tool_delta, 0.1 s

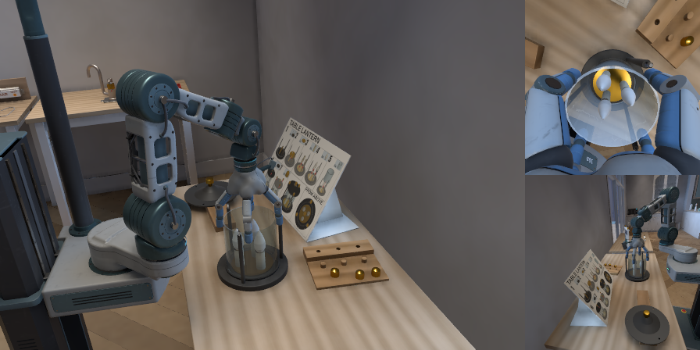R -67 626 1033, 0 100 0, -1 0 -100, 141, tips 0 -80 158, 80 0 158, 0 80 158, -81 0 158. Base. Camera 785, -2 43 90, 100 5 0

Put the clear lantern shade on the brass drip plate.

R500500500500500500501t500498500i502500500m500502500r498500500 B500500500
